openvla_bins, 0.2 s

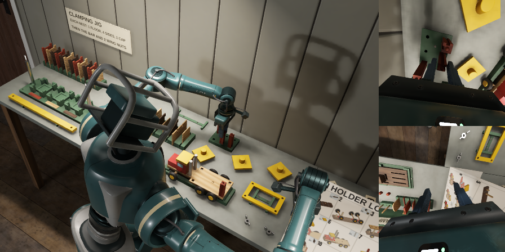R 321 294 1080, -3 72 69, 18 -67 72, 56. L 150 30 1591, -3 73 68, -53 56 -63, 26. Base. Camera 1983, 4 -73 -68

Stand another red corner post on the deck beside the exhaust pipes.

128 128 128 128 128 128 131 128 128 128 128 128 128 21 128 128 128
